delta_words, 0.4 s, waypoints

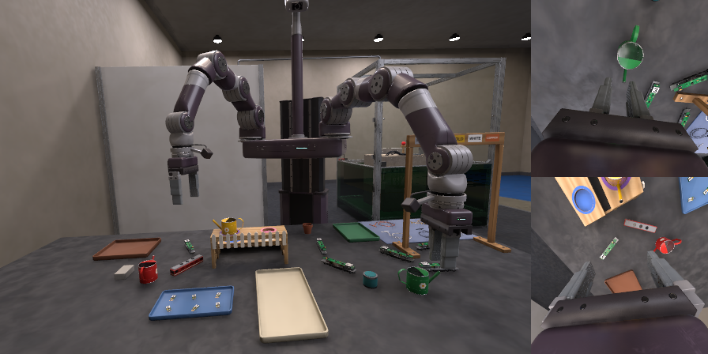R -250 155 764, 1 100 0, -20 1 -98, 94. L 391 272 539, 0 100 0, 2 0 100, 28. Base. Camera 352, 0 13 99, 100 3 0

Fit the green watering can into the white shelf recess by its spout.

R right 0 open 1 L left 3 down 18 away 9 tipnear 1 B500500500
